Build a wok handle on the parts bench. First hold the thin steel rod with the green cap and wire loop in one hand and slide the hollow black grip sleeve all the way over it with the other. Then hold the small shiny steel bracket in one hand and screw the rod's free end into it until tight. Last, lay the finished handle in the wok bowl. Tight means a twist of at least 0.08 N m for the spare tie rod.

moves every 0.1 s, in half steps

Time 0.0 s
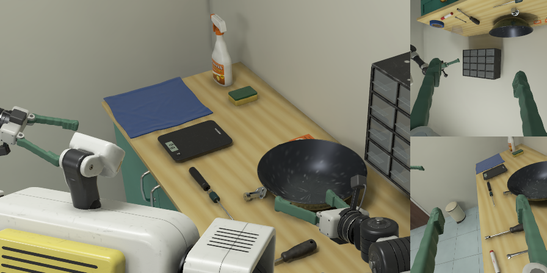C533 R539744552453526585588525541124e575768427 L395742620592537488518487597124e283729565

hold
R500506500 L500506500
R500520500e500516500 L500522500e502524503
R500536500498500501500e503532501 L501538502498500501500e503546505
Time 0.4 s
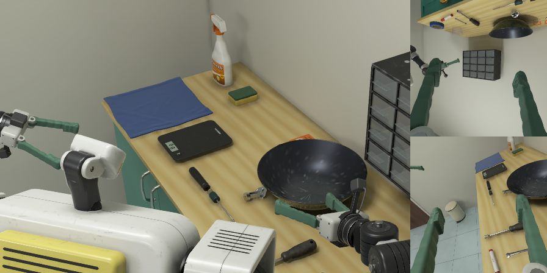C533 R539747552453526584588525541124e574770427 L395746620592537488518487597124e283731565

R500546500e500544500 L501548502e501554506
R501552502e495548499 L500550500e498552501
R500548500e495546499 L499548498e498548501
R500542500e497542499 L500540500e498544501
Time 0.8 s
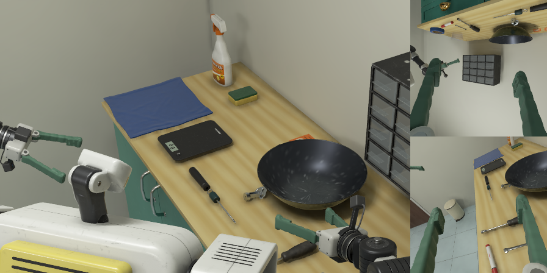C533 R539758552453526584588526541124e574780427 L395757620592537487518487597124e283743566

R500540500e500540500 L500538500e498542501
R500540500e498542501 L500538500e498544501
R500538500e498540501 L500538500e498544501
R500534500e500538500 L500534500e498540501
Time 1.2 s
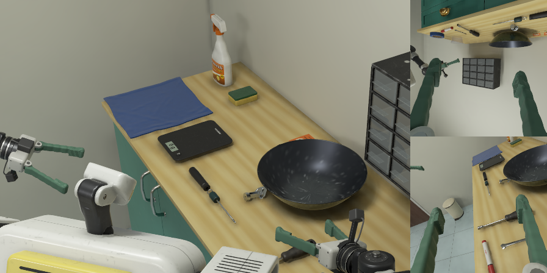C533 R539767552453526584588526541124e573790427 L395766620592537488518487597124e283752566

R500522500502500499500e504532502 L500522500502500499500e499536503
Le501522502
hold
hold
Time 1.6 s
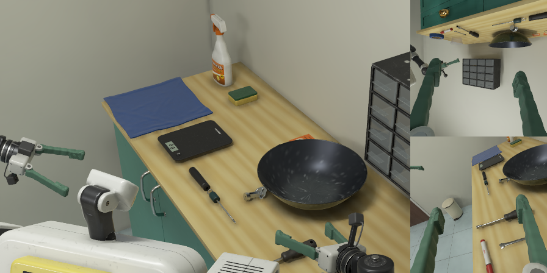C533 R539769552453526585588525541124e574793427 L395767620592537488518486597124e283757566

hold
hold
R492516521496498500460 L500502500465486505460
R484532543492496498460 L499502498434474510460
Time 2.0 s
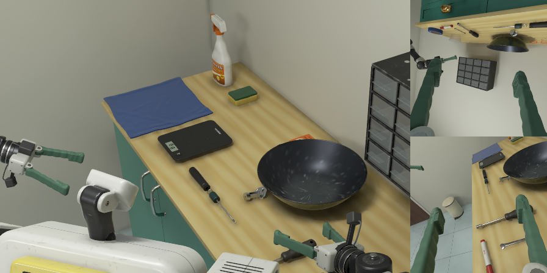C533 R538771555452528583587526542121e575792428 L395767620592537488511505599120e283758566

R482540555491494496460 L500502500431474510460
R481542561491494496460e547442535 L501500502437476508460
R481540556492496498460e543436532 L500500500446478507460
R485530544493498497460e533448531 L500500500459482506460
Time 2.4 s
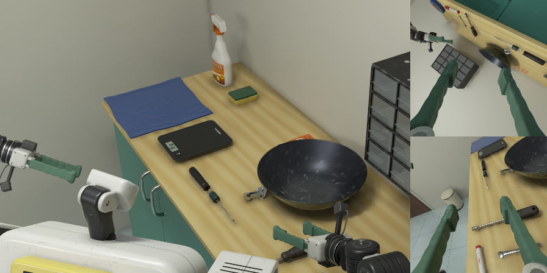C533 R534780568449534579586527544067e585780436 L395767620592537488492548587065e284760567

R488522533495498496462e525460529 L500500500467486504468
R488520531496498498500e522462529 L500500500470488504500
R488520533496500498500e520468532 L500500500470488504500
R489520532496500498500 L500500500472488503500
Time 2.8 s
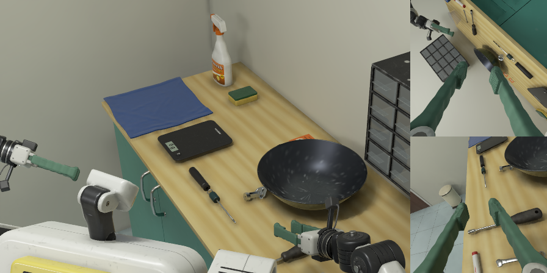C533 R531784575449538577586526544036e590771443 L395767620592537488483567572040e284761567

R488518531496498498500e507514545 L500500500472488503500
R487520532496498498500e497542553 L500500500470488504500
R487520532496500498500e492550559 L500500500470490504500
R487520532495498496500e490550560 L500500500472490503500
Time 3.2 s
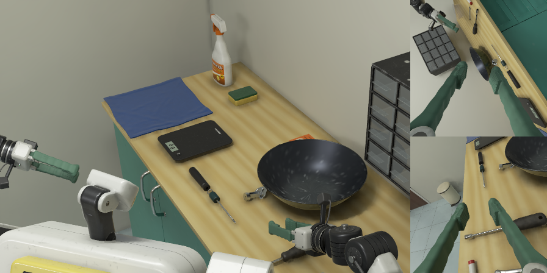C533 R528789582449542575586526544036e590778455 L395767620592537487475581553040e285762568

R484520535497498495500e486548565 L500502500467486504500
R474526549496498493500e483542583 L500502500453482508500
R467536565492498491500e481536603 L500500500440476509500
R462538575491498489500 L499500503431472510500
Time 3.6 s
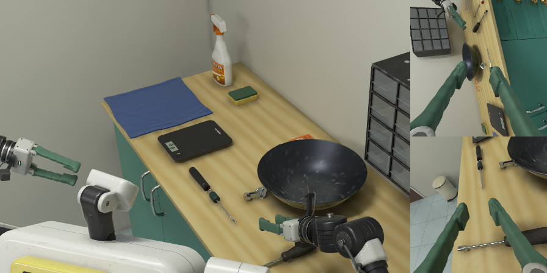C533 R522796594450548572586523545036e587788473 L395767620592537488465593513040e286763568

R457538580493498488500 L498502501425470511500
R454538582493500485500 L500500500424470509500
R451536581495500484500 L500500500422470510500
R451534581497500483500 L500500500422468510500
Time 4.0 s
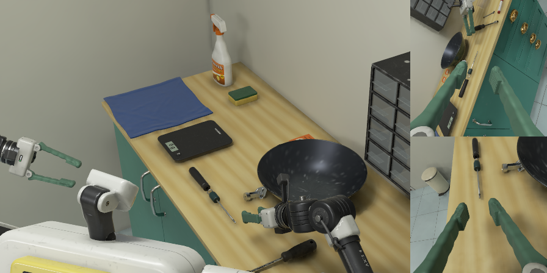C533 R511804613454556569587516546036e578792498 L395767620592536488462578451040e287766570

R449534581497502483500 L500500500423468512500
R446530580496502482500 L499500498422470510500
R446526580497502480500 L500498500422470510500e499494503
R452522571500504484500 L500502500422470510500
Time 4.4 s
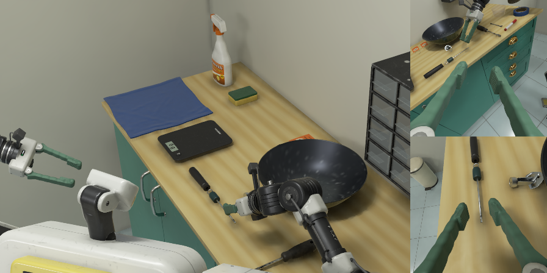C533 R499810630462563568589505546036e566791520 L395767620592537488475532408040e288768570

R462518556501504486500 L500498500422470510500
R476510533 L502500499422470510500e501502502
R491504512501502497500 L500500500423470512500e495490496
L499500498423468512500
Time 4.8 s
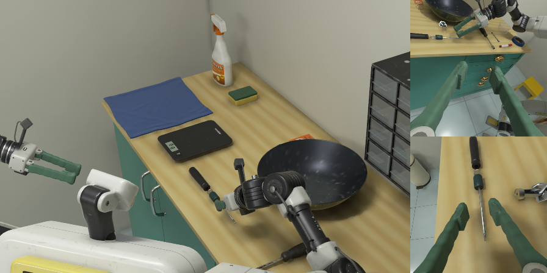C533 R494812637466565568590500544036e559790528 L395767620592537488499472404040e288767570

L501498497422468510500e501504502
L502500499422470510500e496494498
L501500502422470510500
L498500501446478507500
